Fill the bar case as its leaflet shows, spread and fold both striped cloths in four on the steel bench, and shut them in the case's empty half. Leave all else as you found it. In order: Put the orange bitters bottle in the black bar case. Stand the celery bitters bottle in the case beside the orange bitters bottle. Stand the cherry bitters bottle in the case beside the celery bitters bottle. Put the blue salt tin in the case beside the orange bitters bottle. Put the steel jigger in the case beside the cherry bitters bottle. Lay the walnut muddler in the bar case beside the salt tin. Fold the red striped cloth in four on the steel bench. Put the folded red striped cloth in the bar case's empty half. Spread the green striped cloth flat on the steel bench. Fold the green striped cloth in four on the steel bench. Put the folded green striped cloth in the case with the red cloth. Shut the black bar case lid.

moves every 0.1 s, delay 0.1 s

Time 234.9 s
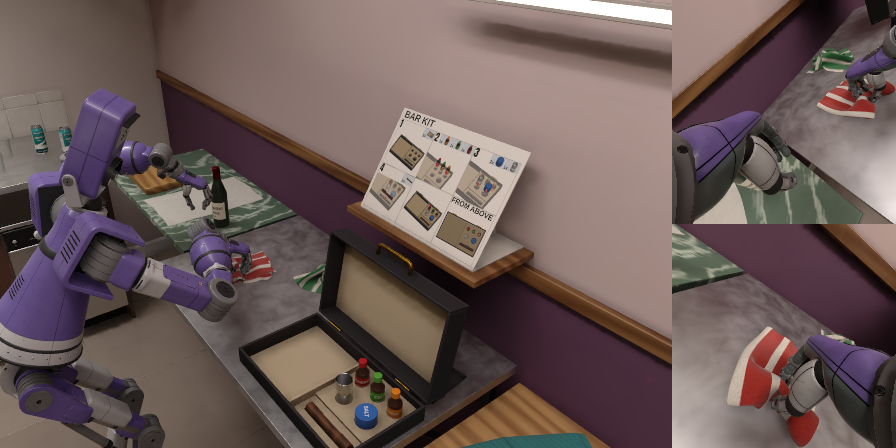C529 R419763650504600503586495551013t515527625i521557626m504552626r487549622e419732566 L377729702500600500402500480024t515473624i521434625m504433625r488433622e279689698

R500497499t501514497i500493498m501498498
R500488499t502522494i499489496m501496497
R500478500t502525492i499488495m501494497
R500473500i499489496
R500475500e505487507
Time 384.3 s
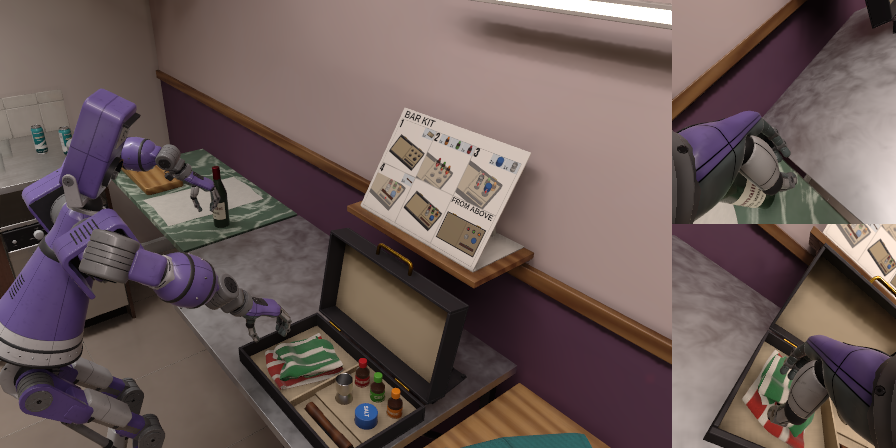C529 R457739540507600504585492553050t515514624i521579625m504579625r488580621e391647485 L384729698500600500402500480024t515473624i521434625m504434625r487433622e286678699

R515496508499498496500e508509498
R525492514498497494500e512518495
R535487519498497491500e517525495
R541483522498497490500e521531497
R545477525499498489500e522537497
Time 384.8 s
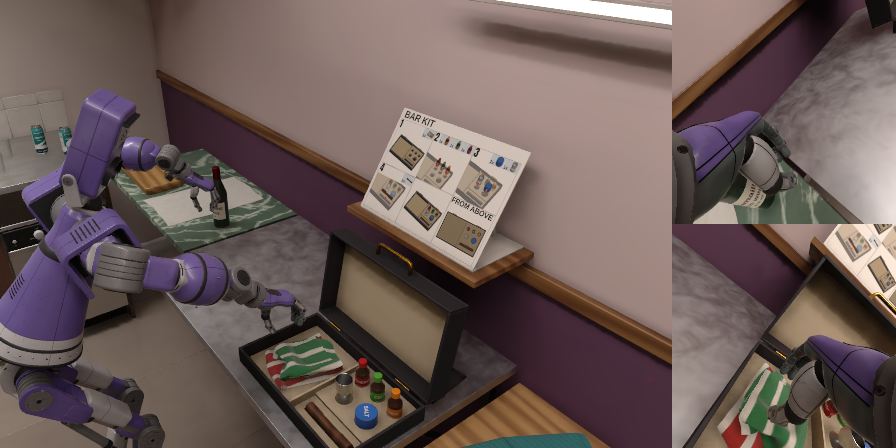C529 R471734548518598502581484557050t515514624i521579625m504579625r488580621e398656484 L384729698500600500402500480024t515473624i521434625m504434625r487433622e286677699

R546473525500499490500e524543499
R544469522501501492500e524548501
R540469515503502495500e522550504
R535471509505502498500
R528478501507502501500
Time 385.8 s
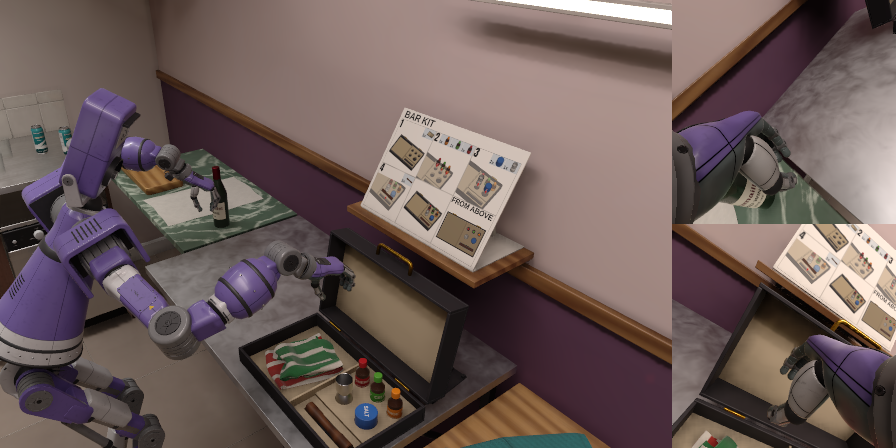C529 R499716553516596521582475552050t515514624i521579625m504579625r488580621e415703493 L384730698500600500402500480024t515473624i521434625m504434625r487433622e286678699

R498506492507497505500e501522509
R498506494504498504500e500514506
R499503497502499502500
hold
hold
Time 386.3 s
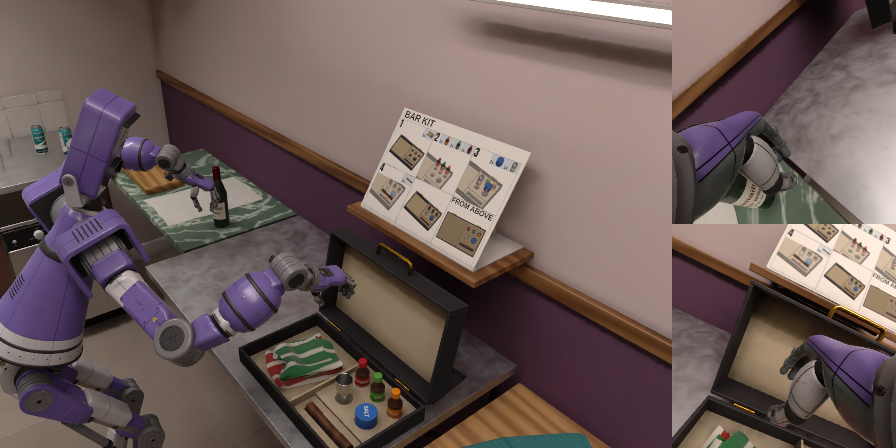C529 R499718551510595529581476553050t515514624i521579625m504579625r488580621e415710495 L384729698500600500402500480024t515473624i521434625m504434625r487433622e286678699

hold
R498491506500500499500t500506500i500495500m500494500r500495500
R494481513500499498500t500511500i500489500m500489500r500489500
R490468521501499496500t500512500i500488500m500488500r500488500
R488461525502499495500t500501500i500499500m500499500r500493500
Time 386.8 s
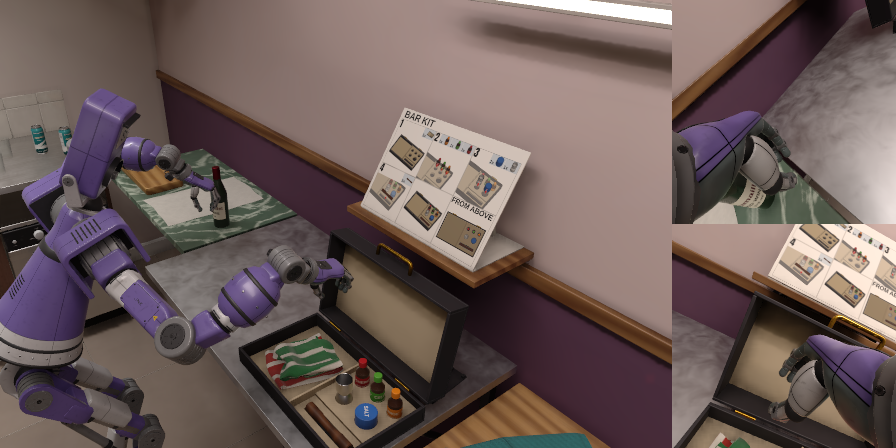C529 R496711556513595529580473553031t515523624i521570625m504570626r488571621e416708495 L384729698500600500402500480024t515473624i521434625m504434625r487433622e286678699

R487456528502499494500t500508498i500496499m500498499r500495500
R488456528502499494500t500502500i500497500m500497500
R492455525502499494500t500503500i500496500
R499454521503498493500t500499500i500501500m499500500
R513457509503499491500t501509498i500496499m500498499
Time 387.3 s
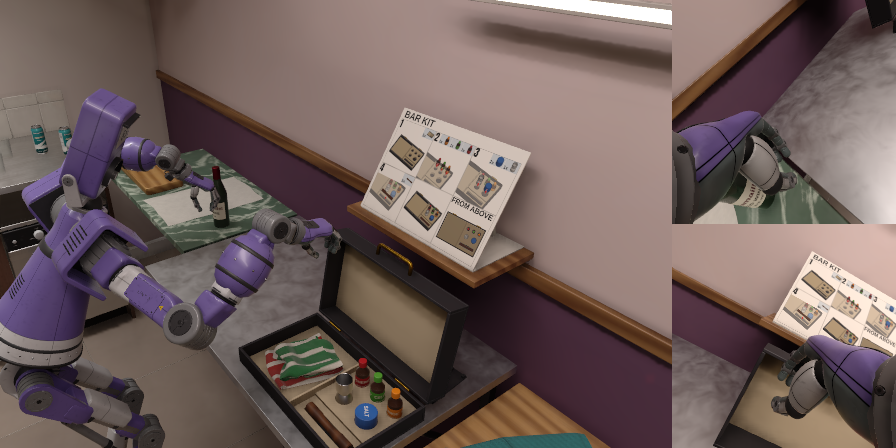C529 R492687569522592533576463554024t515527624i521567625m504566625r488566621e422701501 L384729698500600500402500480024t515473624i521434625m504434625r487433622e286678699

R527465496502501490500t500501500i500499500m500499500
R537478483502501490500t500503500m500498500
R542489475502501491500t500508498i500495499m500496499
R544496470501502492500t500499500i500501500m500499500
R544498469501502493500t500496501i500501500m500501500
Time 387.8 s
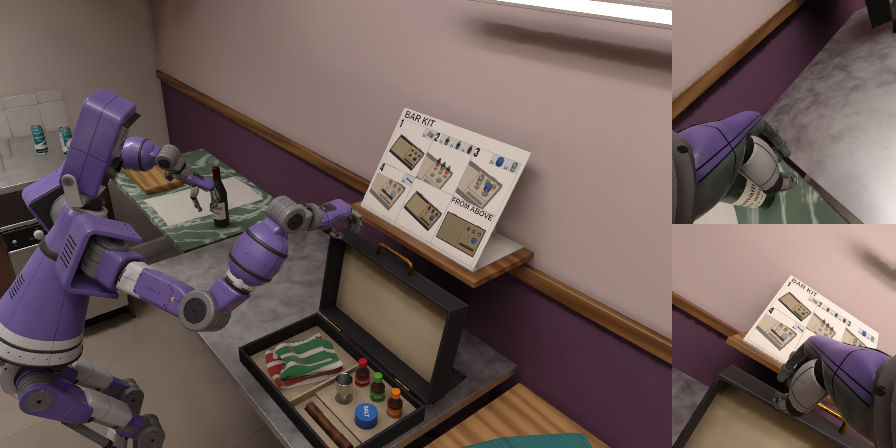C529 R511676561537586535569450551013t516535622i521562624m504563624r488566621e428697510 L384729698500600500402500480024t515473624i521434625m504434625r487433622e286678699

R543499469501502493500i500503501
R542500469501502493500
R535500474500502494500
R525500482500502496500
R514500490
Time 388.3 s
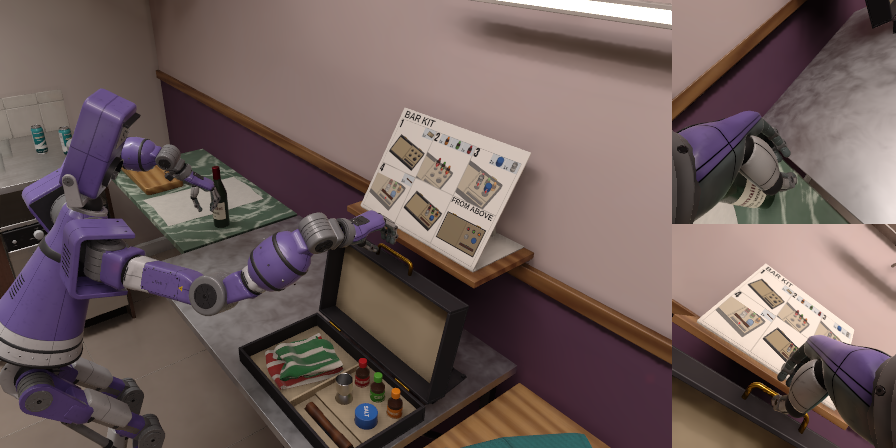C529 R531675547546582535565442549022t515528624i521566625m504565625r488566621e433690518 L384729698500600500402500480024t515473624i521434625m504434625r487433622e286678699

hold
R501500499500501499500
hold
hold
R500501500
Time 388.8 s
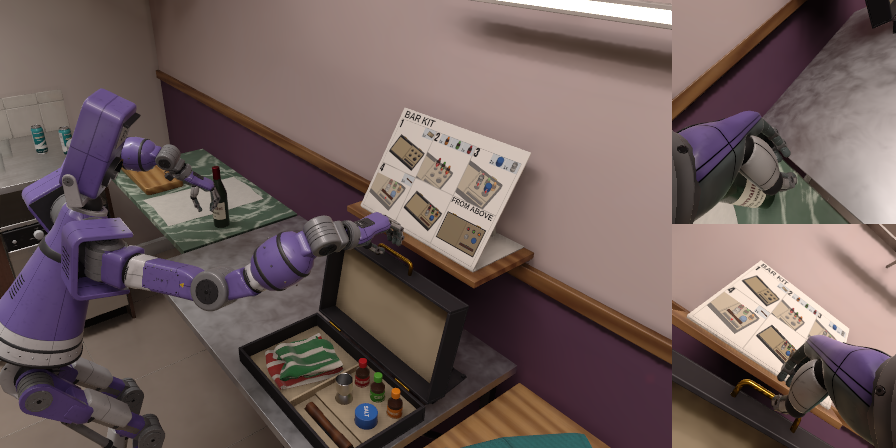C529 R532675546547581535565441548022t515528624i521565625m504565625r488566621e433689518 L384729698500600500402500480024t515473624i521434625m504434625r487433622e286678699

hold
R503505502
R506510505
R510516509
R512519510
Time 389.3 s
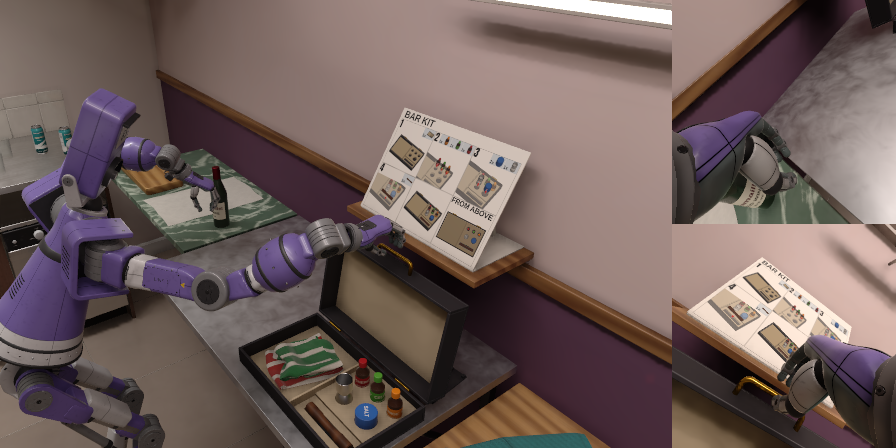C529 R534679548547581535565441548022t515528624i521565625m504565625r488566621e433690520 L384729698500600500402500480024t515473624i521434625m504434625r487433622e286678699

R511517509
R508513507
hold
R501502501
hold
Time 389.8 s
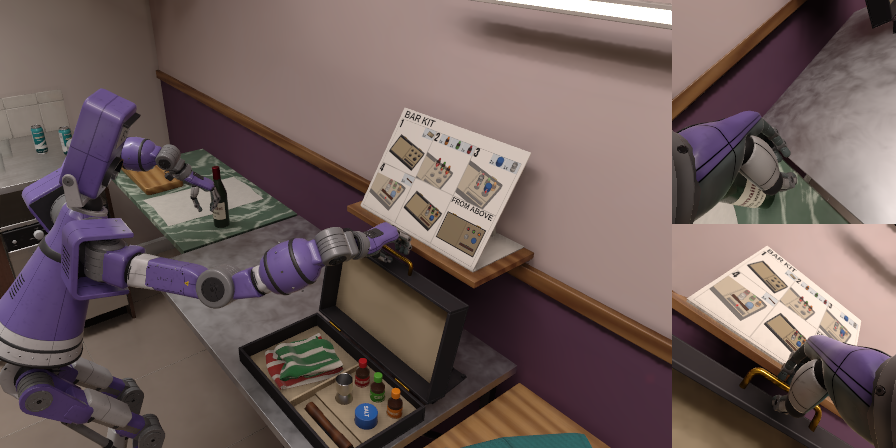C529 R538685551547581535565441548022t515528624i521565625m504565625r488566621e434691523 L384729698500600500402500480024t515473624i521434625m504434625r487433622e286678699

hold
Rt500505500i500496500m500496500r500495500
hold
Ri500495500m500496500r500495500
Rt500504500i500495500m500496500r500495500
Rt500503500i500495500m500496500r500495500
Rt500504500i500495500m500496500r500495500
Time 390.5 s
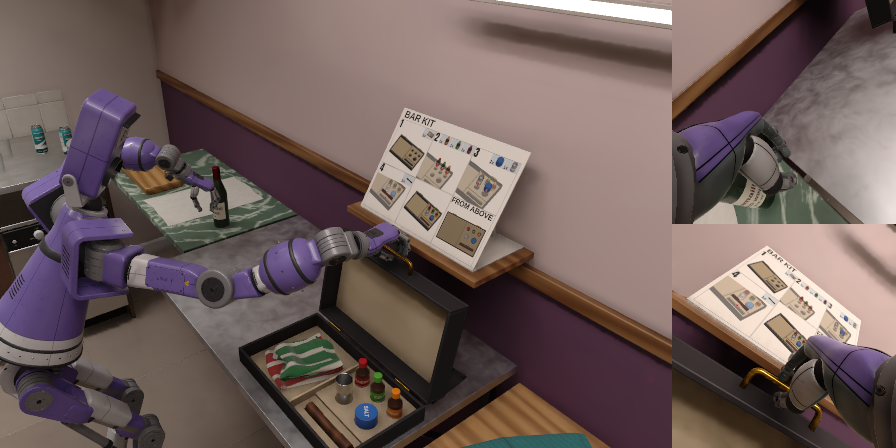C529 R538685551547581535565441548010t515534624i521559625m504560625r488559622e434691523 L384729698500600500402500480024t515473624i521434625m504434625r487433622e286678699

Rt499504500i500495500m500496500r500495500
Rt499504500i500495500m500496500r500495500
Rt500504500i500495500m500495500
Rt500499500m500495500r500500499
Rt501505498i499497498m500500499r500498499
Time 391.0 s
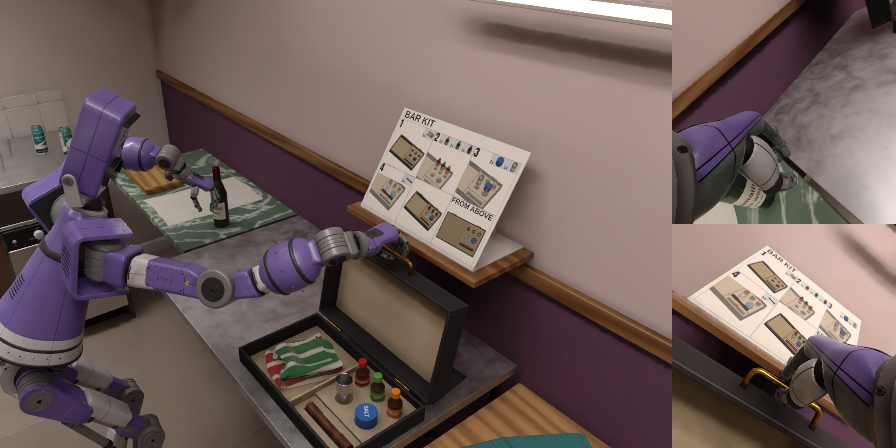C529 R538685551547581535565441548000t515538625i521553626m504553625r487554622e434691523 L384729698500600500402500480024t515473624i521434625m504434625r487433622e286678699

Rt501514494i499492496m500499498r501497499
Rt502522491i499489494m501497497r501497499
Rt502521491i499489495r501496498
Rr500496498
Rt502519492
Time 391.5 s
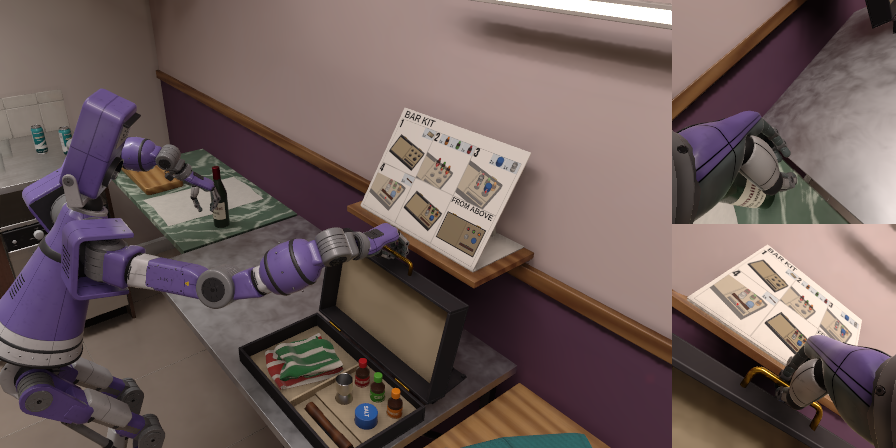C529 R538685551547581535565442548000t515541623i520551624m505551623r487552621e434691523 L384729698500600500402500480024t515473624i521434625m504434625r487433622e286678699

Rr500497499
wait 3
R495496496500500499500
R487494489501500498500
R476493480502500498500
R464493471503500498500
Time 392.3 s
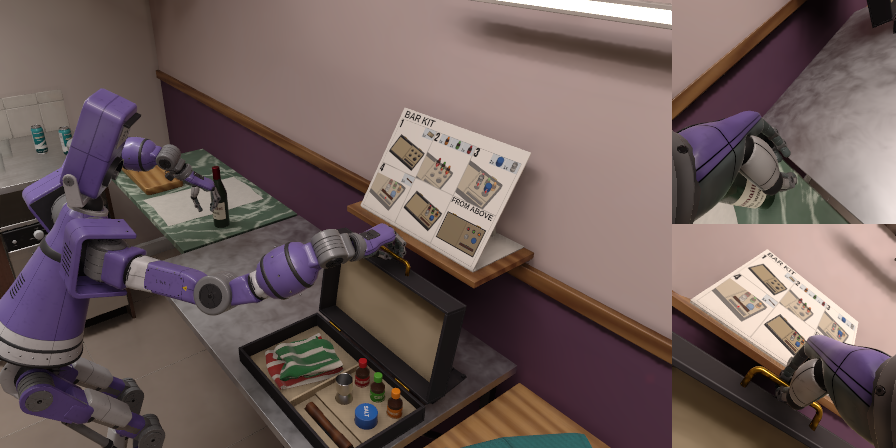C529 R533684548549580536564439548000t515541623i520551624m505551623r487552622e431696517 L384729699500600500402500480024t515473624i521434625m504434625r487433622e286678699

R458495467502500497500
R457498468502499497500t502517493r501496498e472525462
R458501469502499498500e474530476
R457506468503499498500
R455509467502500498500r500497499
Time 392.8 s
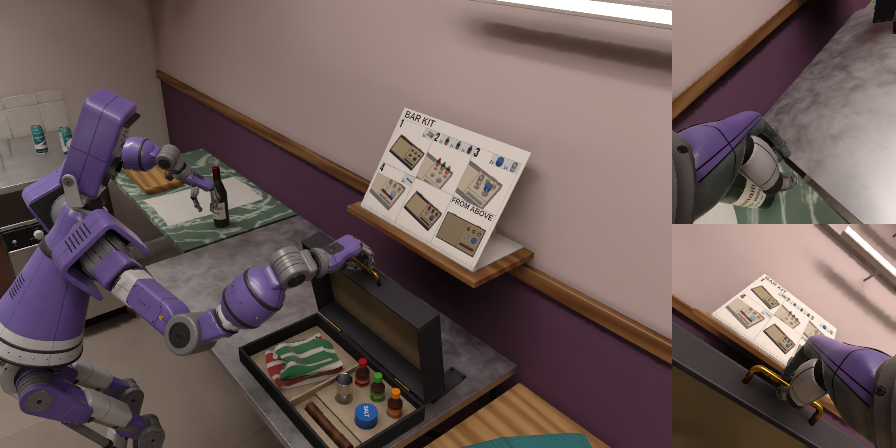C529 R512684532553575540560434545000t515542623i520551624m505550623r488552621e417712499 L384729699500600500402500480024t515473624i521434625m504434625r487433622e286678699

R456514467502500498500
R457518467502500498500
R458522468502500497500
R460525470502500498500r501497499
R461530471502500498500
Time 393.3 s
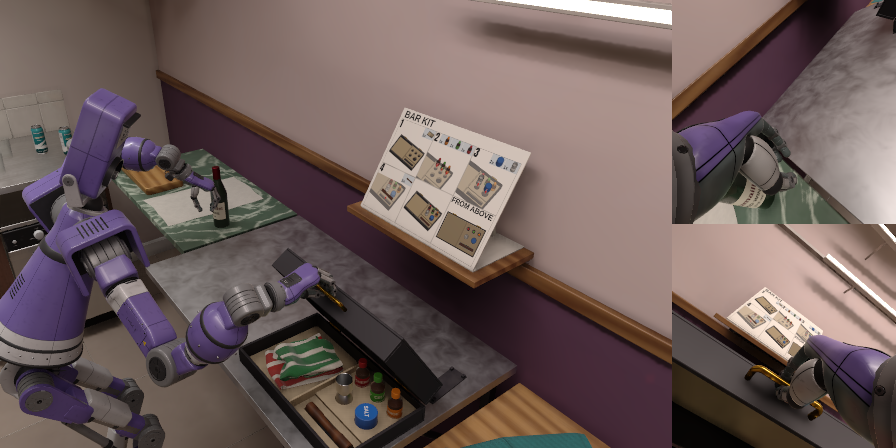C529 R491694516558570543556428542000t515542623i520551624m505550623r487551621e404732500 L384729699500600500402500480024t515473624i521434625m504434625r487433622e285678699

R464533473502499498500
R466536474502499498500
R468539476502500498500
R470543478502500497500
R474544480502500497500
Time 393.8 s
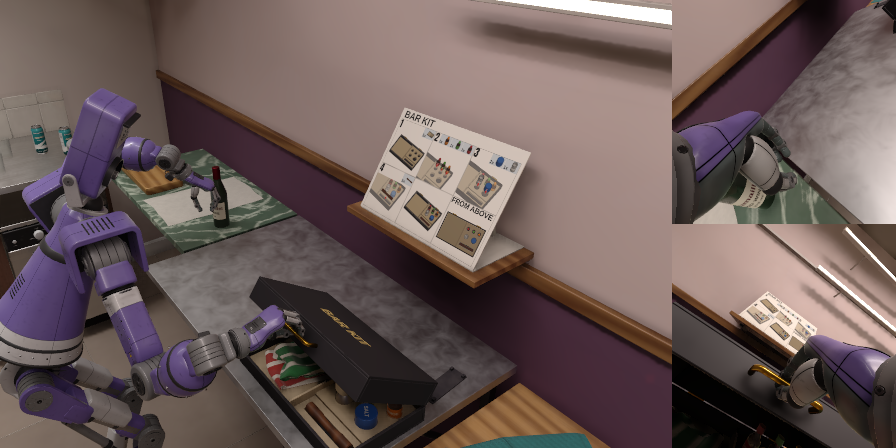C529 R474713504562564545551423539000t515542623i520551624m505550623r488551621e390747506 L384729699500600500402500480024t515473624i521434625m504434625r487433622e286678699

R477545483502500498500r500497498e480518515
R480543486502500498500
R485538489
R488533491501499499500
R491526493501499499500r501497499
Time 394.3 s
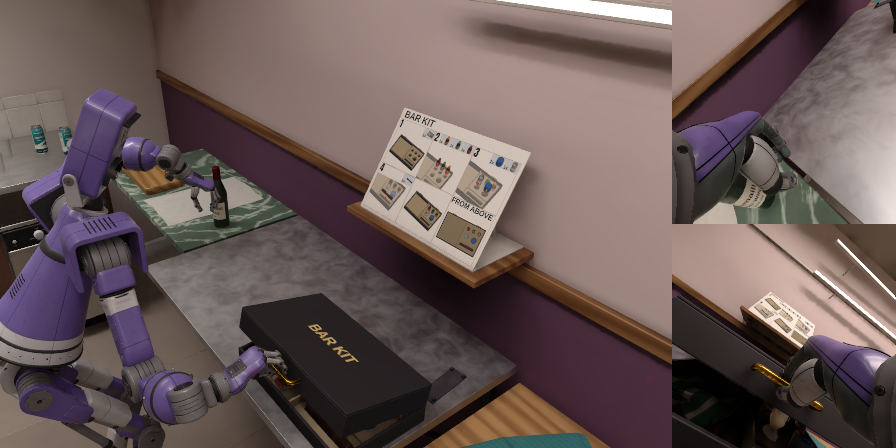C529 R466734498564560548548420536000t515543623i520551624m505550623r487551621e381754513 L384729699500600500402500480024t515473624i521434625m504434625r487433622e286678699

R493521495501500499500
R495516496
R496514497501500500500
R496512497
R496511498
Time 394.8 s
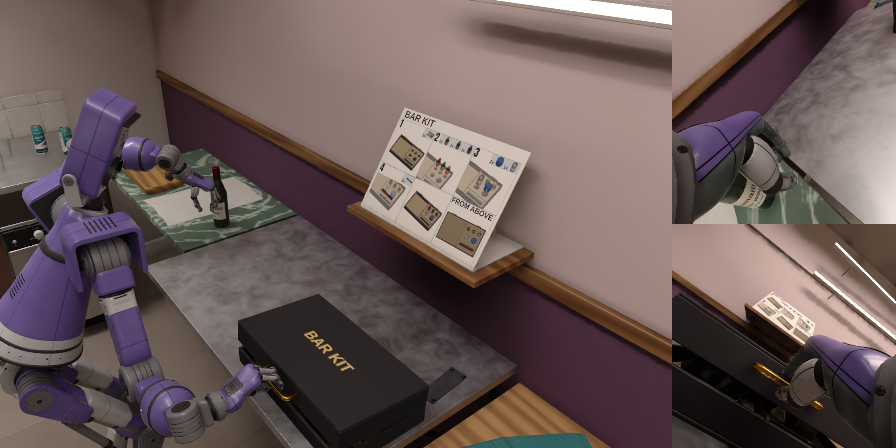C529 R464742496565558549546419535000t515543623i520551624m505550623r488552621e379756515 L384729699500600500402500480024t515473624i521434625m504434625r487433622e286678699

R497509498500500500500
R497508498
R497507498
R497506498500500500500
R497506498
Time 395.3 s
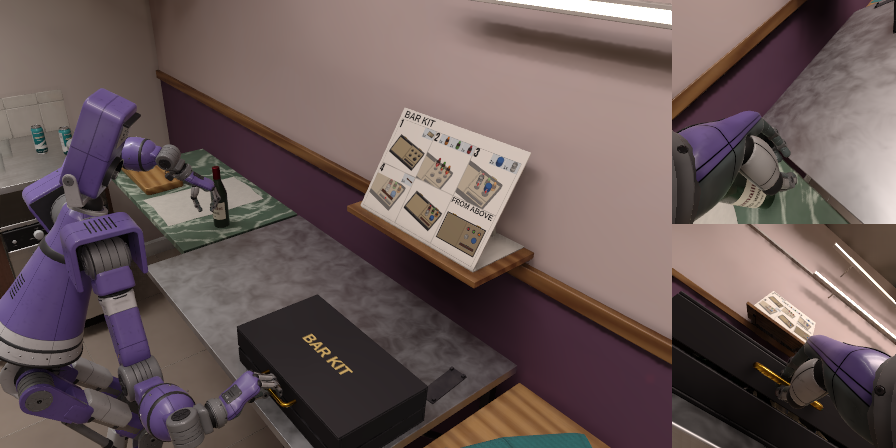C529 R464746496566558549546418535000t515543623i520551624m505550623r488552621e378756515 L384729699500600500402500480024t515473624i521434625m504434625r487433622e286678699

R498506498501500500500r500496498
R498505498
hold
R498502499t503518492
Ri499489495
hold
Ri500488495r501497499
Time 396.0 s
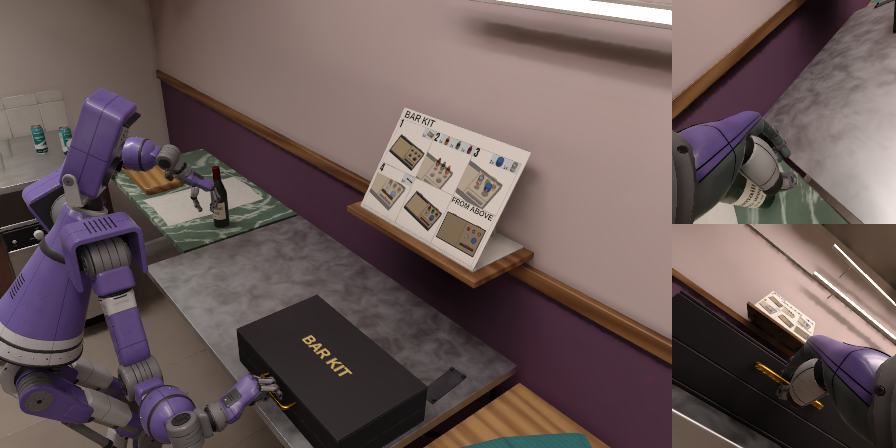C529 R464748496566557549545418534000t515544623i519552625m505551623r487552621e378756516 L384729699500600500402500480024t515473624i521434625m504434625r487433622e286678699

R499499499500500500500
hold
R499499500
hold
R499499500
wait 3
R499500500t502513494i498491497r500498499
Rt500504498i500497499m500499500r500499500
Rt499498500i501501500m500501500r500501500
Rt500498500i501502500m500502500
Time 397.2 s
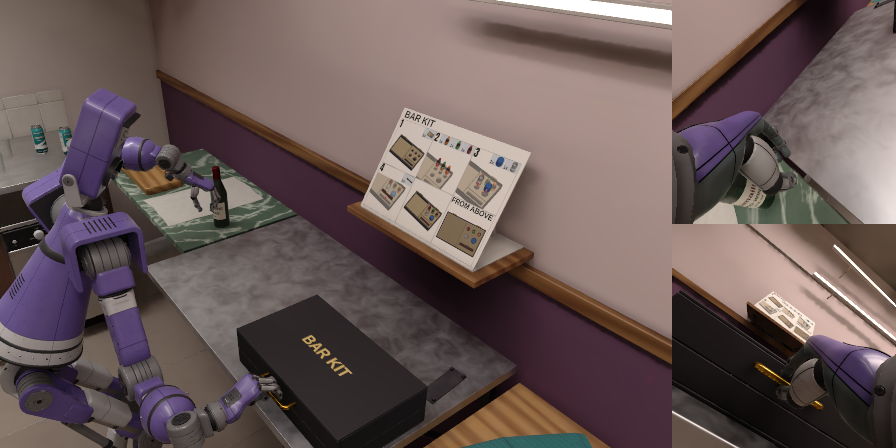C529 R464748496566557549545418534000t515542623i523552625m505550623r487552622e378756516 L384729699500600500402500480024t515473624i521434625m504434625r487433622e286677699

Rt500498499i500503500m500503500r500502500
Rt500498499i500503500m500503500r500503500
Rt500495500i500507500m500506501r500505500
R500501500t500488501i500512500m500512501r501509499
Rt500487502i499513500m500514502r500513500
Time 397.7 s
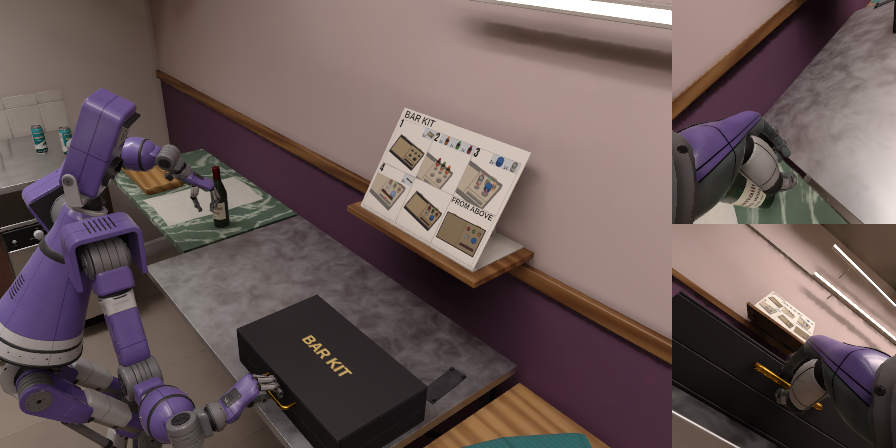C529 R464748496566557549545418534009t515535623i523560625m505558624r488558621e378756516 L384729698500600500402500480024t515473624i521434625m504434625r487433622e286678699

Rr500512500
Rt500494501m499505501
Ri499502501m499504501
hold
Rm500504501
hold
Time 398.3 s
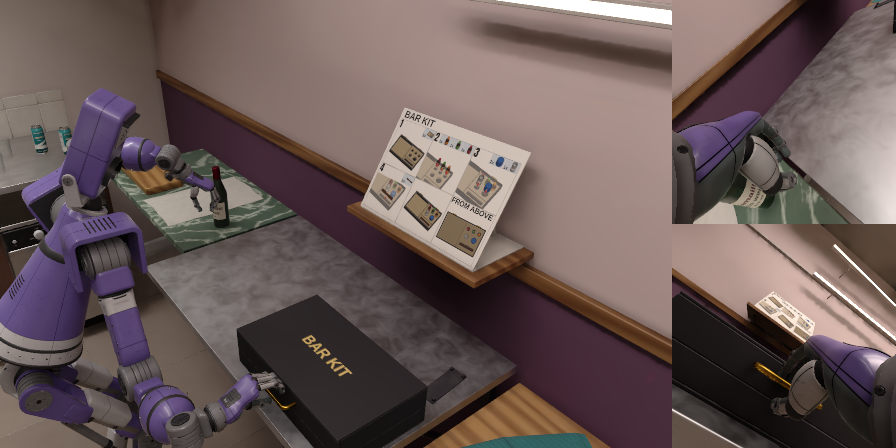C529 R463748495566557549545418534029t515524624i521569625m504568625r488570622e378756516 L384729698500600500402500480024t515473624i521434625m504434625r487433622e286678699

Ri500502500m500504501
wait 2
Ri499502500
R497498498m500504501
R491496494i500502500
R485492490m500501500
R482487487i501499500m500498499
R482477486
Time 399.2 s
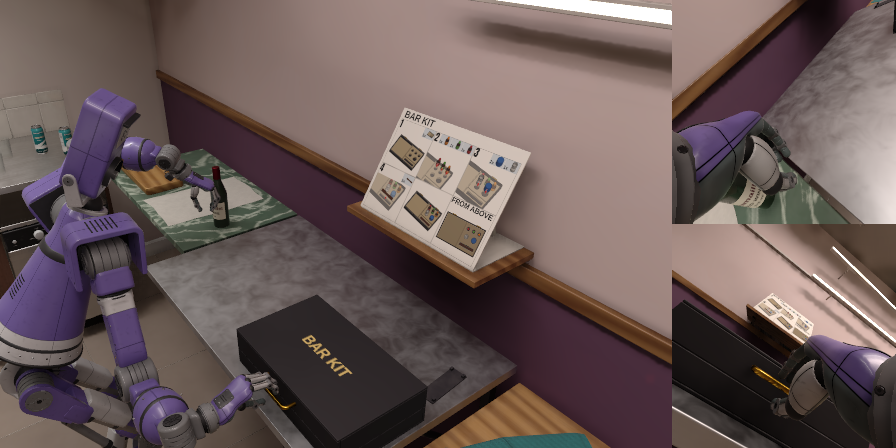C529 R458745492566557549545418534031t515524624i521570625m504571626r488570622e375756513 L384729698500600500402500480024t515473624i521434625m504434625r487433622e286678699

R484469488m500498500
R487461490m500499500
R488457491
R491463493
R494474496
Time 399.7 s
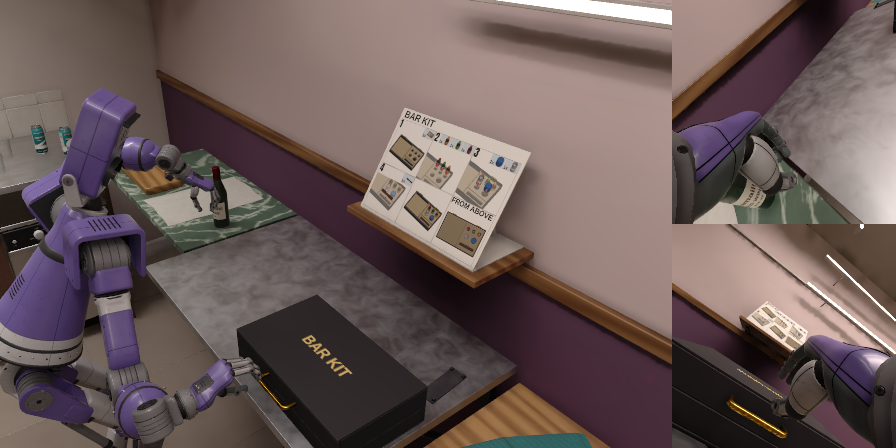C529 R451726486566557549546418535030t515524624i521569625m504570625r488570622e374752505 L384729698500600500402500480024t515473624i521434625m504434625r487433622e286678699

R497485498
R499494499
hold
hold
hold
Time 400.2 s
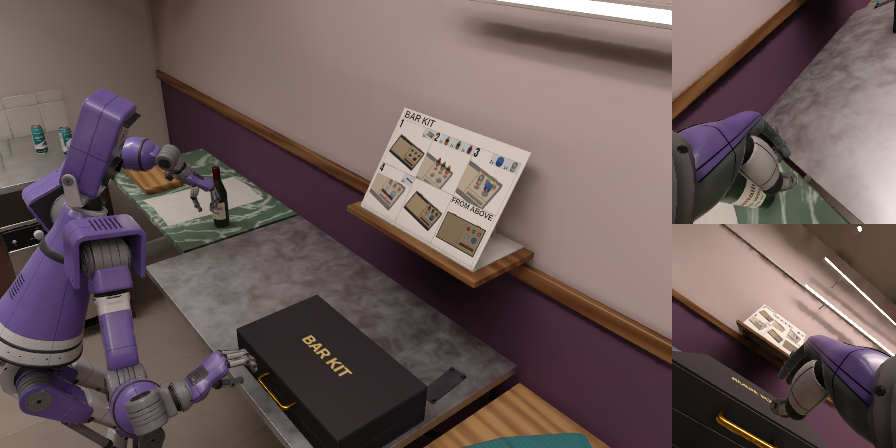C529 R450722486566557549545418534030t515524624i521569625m504570625r488570622e374751503 L384729698500600500402500480024t515473624i521434625m504434625r487433622e286678699

hold
hold
hold
hold
hold
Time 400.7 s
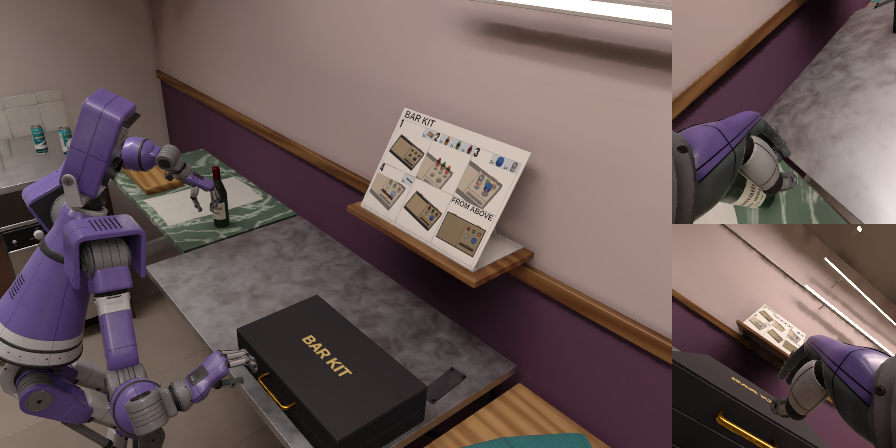C529 R450722486566557549545418534030t515524624i521569625m504570625r488570622e374751503 L384729698500600500402500480024t515473624i521434625m504434625r487433622e286678699

done
